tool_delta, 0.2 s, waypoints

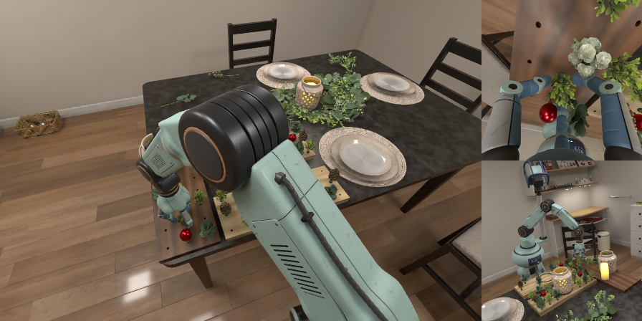R -193 663 343, 6 100 -5, 97 -5 24, 40, tips 0 -27 146, 25 14 146, -25 15 146. Base. Head -18 48. Camera 736, 0 74 67, 100 0 0

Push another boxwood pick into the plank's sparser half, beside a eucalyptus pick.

R500500496500500500485t500512495i484491493m517490493
